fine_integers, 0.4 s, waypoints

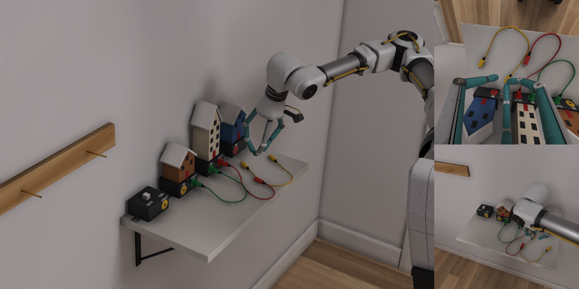R 604 -211 69, 27 -7 -96, 41 91 5, 15, tips 0 -29 200, 6 3 200, -6 4 199. Base. Camera -213 1381 1095, 44 -75 -49, -85 -53 3
60441,-21147,6950,6129,27896,-146,1550,0,-2870,19978,584,305,19965,-618,359,19944,0,0,0

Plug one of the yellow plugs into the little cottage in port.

58308,-27363,4311,9097,27181,-704,1491,0,-2891,19982,505,356,19895,-611,325,19964,-10,18,-2
